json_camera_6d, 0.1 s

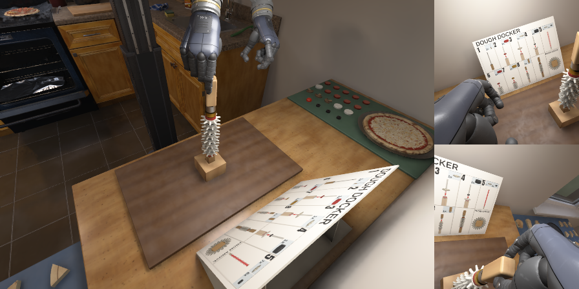R -17 -141 455, -1 69 72, -13 72 -68, 11, tips 15 28 124, 16 64 125, 7 44 65, -10 41 58, -21 40 52. L 107 -243 606, -36 78 50, -54 -62 57, 30, tips 16 -16 107, 16 -78 108, 6 -44 74, -10 -40 66, -22 -39 59. Base. Camera 584, 2 -69 -72
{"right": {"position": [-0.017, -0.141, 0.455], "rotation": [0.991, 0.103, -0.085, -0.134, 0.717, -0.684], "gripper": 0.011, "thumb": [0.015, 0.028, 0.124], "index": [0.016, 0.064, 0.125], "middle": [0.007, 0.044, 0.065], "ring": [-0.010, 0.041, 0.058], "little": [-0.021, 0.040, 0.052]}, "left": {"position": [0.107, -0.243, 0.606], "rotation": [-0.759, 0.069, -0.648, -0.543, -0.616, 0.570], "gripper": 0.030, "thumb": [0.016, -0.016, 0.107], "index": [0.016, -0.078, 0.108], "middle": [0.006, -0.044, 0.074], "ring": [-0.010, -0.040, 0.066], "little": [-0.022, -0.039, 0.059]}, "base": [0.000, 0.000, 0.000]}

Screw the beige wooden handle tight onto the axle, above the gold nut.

{"right": {"position": [-0.018, -0.142, 0.455], "rotation": [0.837, 0.410, -0.363, -0.547, 0.600, -0.583], "gripper": 0.000, "thumb": [0.017, 0.044, 0.119], "index": [0.017, 0.048, 0.121], "middle": [0.007, 0.045, 0.063], "ring": [-0.010, 0.041, 0.057], "little": [-0.021, 0.041, 0.051]}, "left": {"position": [0.107, -0.243, 0.606], "rotation": [-0.759, 0.069, -0.648, -0.543, -0.616, 0.571], "gripper": 0.030, "thumb": [0.016, -0.016, 0.107], "index": [0.016, -0.078, 0.108], "middle": [0.006, -0.044, 0.073], "ring": [-0.010, -0.041, 0.065], "little": [-0.021, -0.039, 0.059]}, "base": [0.000, 0.000, 0.000]}
